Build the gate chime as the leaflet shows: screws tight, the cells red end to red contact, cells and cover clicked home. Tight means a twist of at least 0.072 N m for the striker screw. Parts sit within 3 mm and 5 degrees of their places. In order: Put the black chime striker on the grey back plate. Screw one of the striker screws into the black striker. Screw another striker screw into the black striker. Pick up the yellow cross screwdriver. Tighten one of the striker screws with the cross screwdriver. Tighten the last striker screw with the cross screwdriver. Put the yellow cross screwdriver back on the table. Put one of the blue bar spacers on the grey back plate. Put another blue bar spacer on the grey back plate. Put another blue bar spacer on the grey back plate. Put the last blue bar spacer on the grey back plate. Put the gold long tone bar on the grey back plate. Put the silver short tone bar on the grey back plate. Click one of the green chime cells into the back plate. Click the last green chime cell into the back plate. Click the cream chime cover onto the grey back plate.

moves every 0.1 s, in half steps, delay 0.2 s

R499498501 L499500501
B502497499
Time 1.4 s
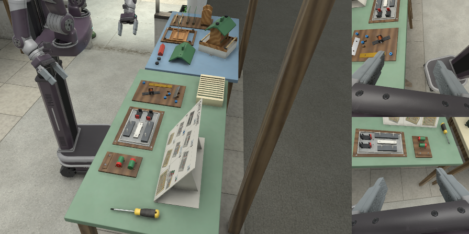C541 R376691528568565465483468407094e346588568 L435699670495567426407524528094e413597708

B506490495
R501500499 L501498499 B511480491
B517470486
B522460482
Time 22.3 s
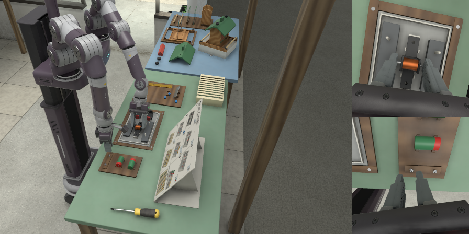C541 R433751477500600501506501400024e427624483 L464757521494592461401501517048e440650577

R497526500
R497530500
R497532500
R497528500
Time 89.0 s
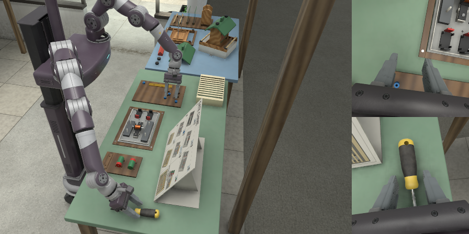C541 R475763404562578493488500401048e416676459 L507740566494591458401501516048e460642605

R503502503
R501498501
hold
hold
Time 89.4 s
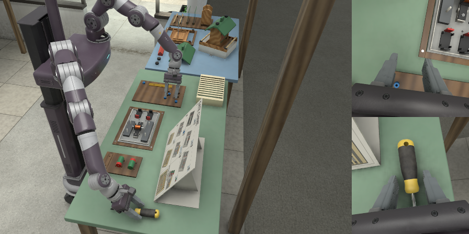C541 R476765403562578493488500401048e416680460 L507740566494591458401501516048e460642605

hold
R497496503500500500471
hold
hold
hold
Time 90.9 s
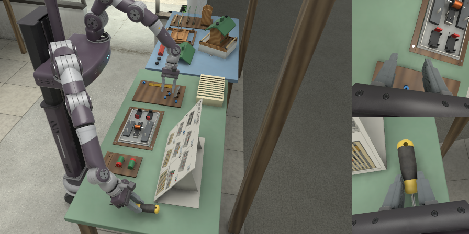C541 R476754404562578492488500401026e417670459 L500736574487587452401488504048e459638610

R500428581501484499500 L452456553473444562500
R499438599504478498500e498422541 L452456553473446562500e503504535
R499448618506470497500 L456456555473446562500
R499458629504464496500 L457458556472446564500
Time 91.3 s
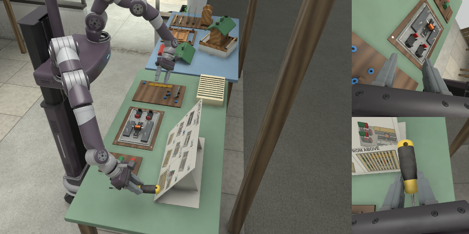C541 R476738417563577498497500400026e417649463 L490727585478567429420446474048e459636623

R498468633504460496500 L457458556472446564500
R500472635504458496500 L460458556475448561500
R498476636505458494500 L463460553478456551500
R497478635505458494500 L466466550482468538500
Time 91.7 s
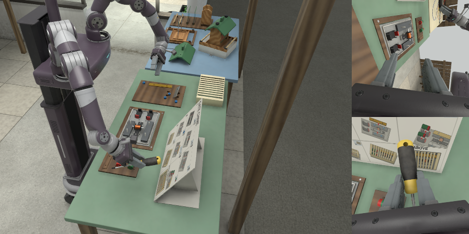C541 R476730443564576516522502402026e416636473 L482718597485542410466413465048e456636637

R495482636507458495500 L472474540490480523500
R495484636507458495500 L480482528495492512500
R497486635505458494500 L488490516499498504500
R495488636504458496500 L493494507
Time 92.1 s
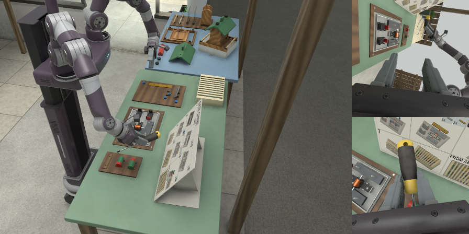C541 R476726472559573536549503413026e418629482 L475712607497530405495405470048e450634647

R494488635504458496500e517490550 L494498503
R492488633505458494500 L496498502
R491488635505458494500
R491488635505458494500
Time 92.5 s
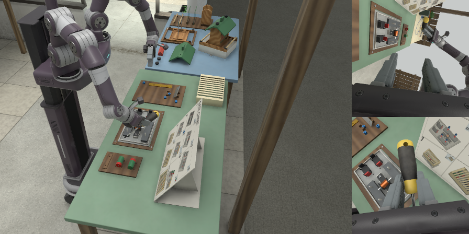C541 R475724500547570553573503432026e421625492 L474711608497530405496405470048e449633648

R492490633507458495500
R492490633507460495500
R491492632505460494500
R489490631505460494500
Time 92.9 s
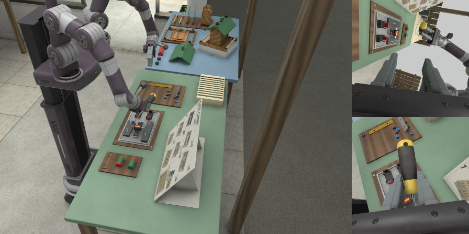C541 R474722528531567568590502456026e426623503 L474711608497530405496405470048e449633648

R489490631505462494500
R491490629504466496500
R492492619503474497500
R494492608504482498500
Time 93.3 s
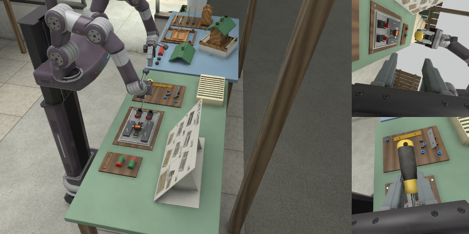C541 R473721555514564576599499483026e431623516 L474711608497530405496405470048e449633648

R495494592504488498500e501510550 Le501500501
R497494575
R498494555501498499500
R498494538501498499500
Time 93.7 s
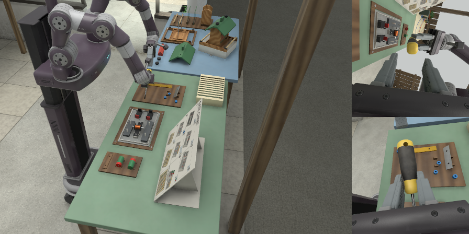C541 R472720577505563577600498495026e434624529 L474711609497530405496405470048e449633648

R498498523
R499498510
hold
hold
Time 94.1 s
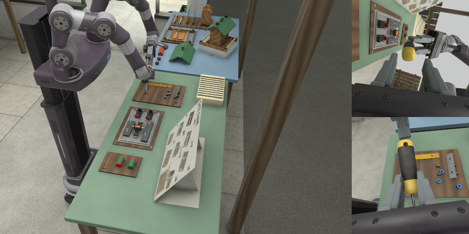C541 R472720585505563578600498496026e433625534 L474711609497530405496405470048e449633648

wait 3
R498498496
R497500494 L497498497
hold
R497498497
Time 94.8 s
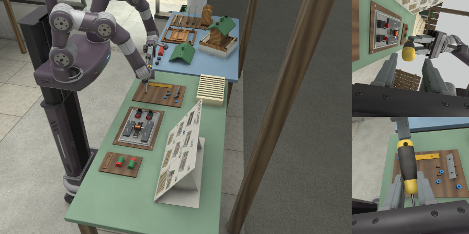C541 R472720584505563578600498496026e433625534 L474711609497530405496405470048e449633648

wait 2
L498500493
L498504487
L496510478497500500500
L497514468
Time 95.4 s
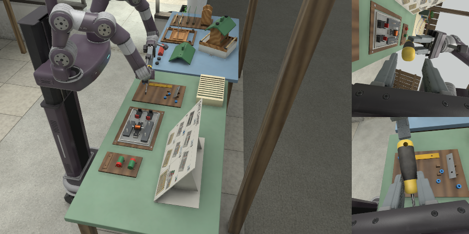C541 R472720584505563578600498496026e433625534 L474711608497530405496405470048e449633648

L497516462499500499500
L497514459
L495510461
L495508463
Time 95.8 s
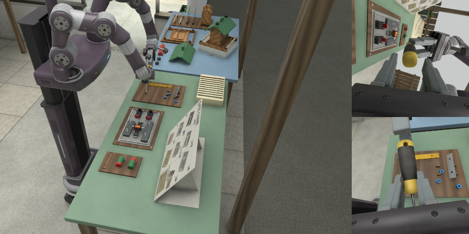C541 R472720584505563578600498496026e433625534 L474714602497528404496404472048e451636645

L497506470
L496504478
L496502483
L498502490
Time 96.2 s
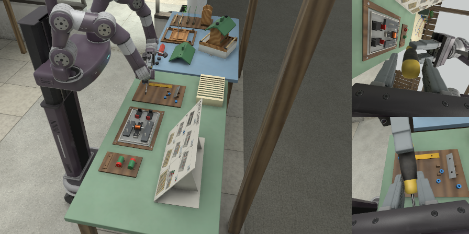C541 R472720584505563578600498496026e433625534 L474717594497528404496404472048e452637641

L498500496
hold
hold
L497498497500500500474
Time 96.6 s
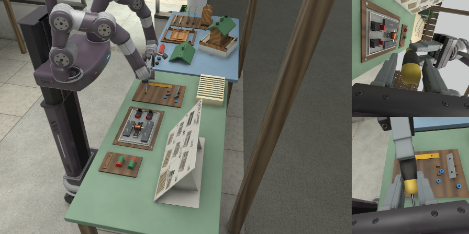C541 R472720584505563578600498496026e433625534 L474717592497528404496404472048e453637640

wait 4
L497498500500500500493
L497498500500500500504
hold
hold
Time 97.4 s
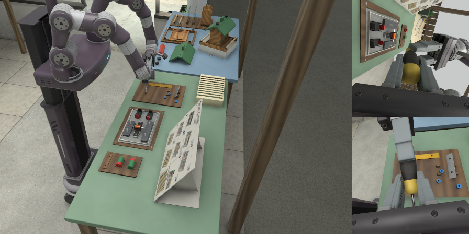C541 R472720584505563578600498496026e433625534 L474717592497528404496404472028e453637640

hold
hold
R499498499500500500516
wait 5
R497496494
R497492492
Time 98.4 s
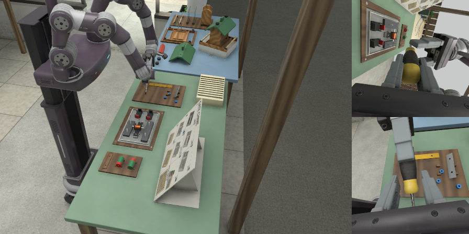C541 R472720584504563578600498496042e433625534 L474717592497528404496404472028e453637640

R496486483
R494478471
R493464454 L497494497
R493454442 L497490497
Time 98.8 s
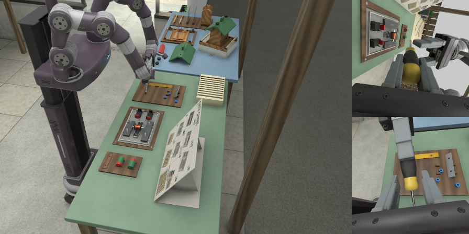C541 R472718582505563578600498496042e433624533 L474717592497528404496404472028e453637640

R491452435500498497500 L497478492503498503500
R487456428497496494500 L496466483508496510500
R477460409492494490500 L494460465517488526500
R465468393488490486500 L493460451526474545500
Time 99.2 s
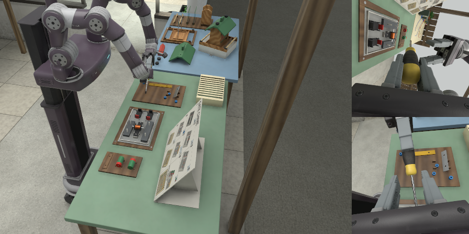C541 R471709570505563578600496496042e429617527 L474714591498530405498405470028e452635639

R449490386487488485500 L493468445531460555500
R436512388486488482500 L495476446530448559500
R428534397485488481500 L496482451526438561500
R425550407484488482500 L496484453520432558500
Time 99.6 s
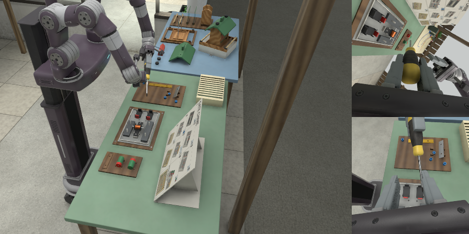C541 R462705548507568573599486503042e424607517 L473707581506548413537418457028e445618629

R422560413485488484500 L498486455513428557500
R422566419485488484500 L498486455508426556500
R425568424484490485500 L498488455504422555500
R430564431485490487500 L496488456500418554500
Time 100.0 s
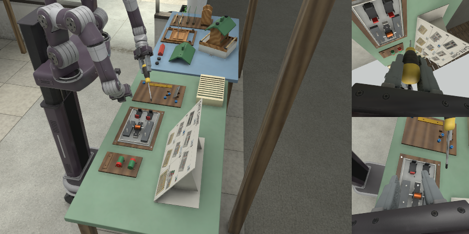C541 R447715528512573567595473512042e418609507 L473704571522565428584449481028e434605618

R438556441488492489500 L497490459497416551500
R448548453491494495500 L497492459494416548500
R463536466 L497492459491414546500
R473524479 L495492461491414543500
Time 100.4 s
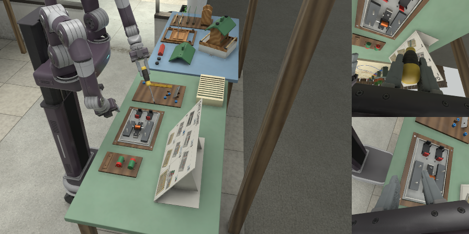C541 R433728515516576562591465520042e412617496 L472702561534577445592486537028e426597609

R484512488497500500500 L496494466492424539500
R491506495 L496496472492434533500
R496502499 L496496478491442527500
Re514494475 L494498483495454520500
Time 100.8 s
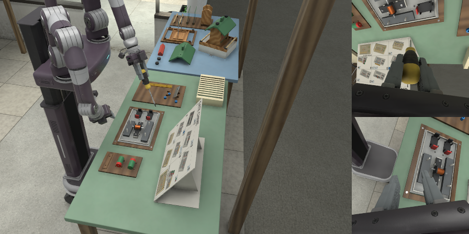C541 R429732510516577561591464521042e410621490 L471701552536585462555513582028e422596603

L495498487498464514500
R499500501 L498500487496468513500
L497498489496468513500
L495498490496468513500
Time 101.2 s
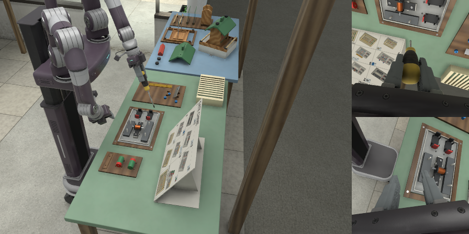C541 R428733510516578561591465522042e411620487 L470701548535589471524522595028e418601603

L497498492498470511500
L497500492498474511500
L497500492498476511500
L497500492499474510500
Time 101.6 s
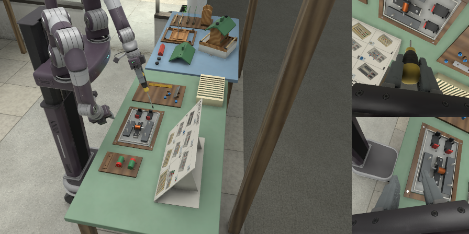C541 R428733510516578561591465522042e411620487 L470701546532592477499524597028e419602600

L497500492499474510500
L495500490498474509500
L494500492498472511500
L492504485499452518500
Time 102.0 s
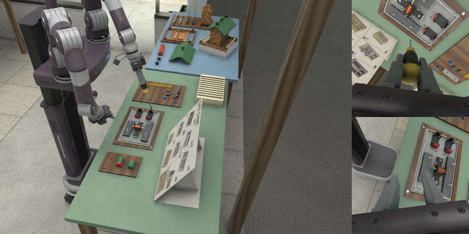C541 R428733510516578561591465522042e411620487 L469702543528594482479524595028e421603597

L492508479498436523500
L494506483499456516500
L497500494
hold
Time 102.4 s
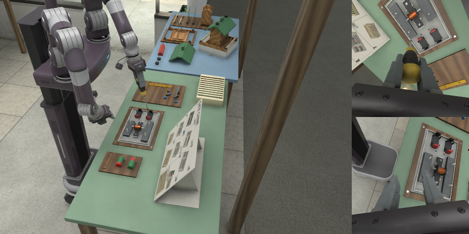C541 R428733510516578561591465522042e411620487 L468703540520598491444519580028e424605591

L497498506499500499500
hold
hold
hold
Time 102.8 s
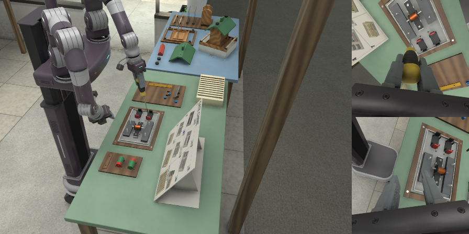C541 R428733510516578561591465522042e411620487 L468703539519598491442519579028e424606590

hold
hold
R499498504 L499498504
R499498507 L500498506
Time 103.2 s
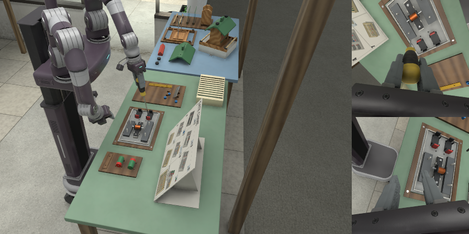C541 R428733510516578561591465522042e411620487 L468703539519598491442519579028e424606590

R500498506 L500498506
hold
hold
hold
